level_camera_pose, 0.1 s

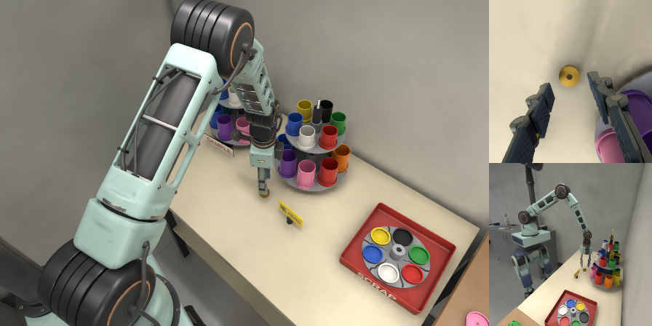R 10 837 598, 0 100 0, 19 0 98, 48. Base. Camera 905, -5 78 62, 100 6 0
R502709400500600500519500598048 B500500500

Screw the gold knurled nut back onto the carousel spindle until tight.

R503715399500600500519500598048
